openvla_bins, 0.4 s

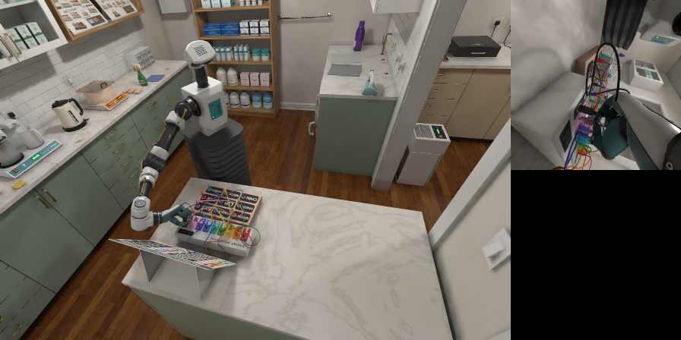R -298 242 1143, 89 45 8, 28 -67 69, 0, tips 15 41 107, 18 56 109, 6 45 63, -10 43 56, -22 42 51. Base. Camera 1898, -9 -73 -68

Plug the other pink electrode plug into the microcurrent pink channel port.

128 128 128 128 128 128 0 128 128 128 128 128 128 128 128 128 128 128 128 128 128 128 128 128 128
